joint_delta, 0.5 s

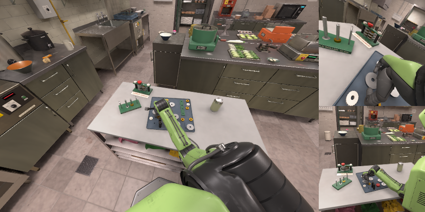R joints 15 11 99 -77 30, 567 -245 3, 6 12 -99, 89 -45 0, 31, tips 16 15 109, 16 79 109, 6 43 74, -10 40 66. Torso joints 578. Head -28 49. Camera 119 -37 633, 58 -31 -75, -48 -88 0

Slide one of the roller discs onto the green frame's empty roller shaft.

R498500493509500480t500507497i501493497m500500500r500500499
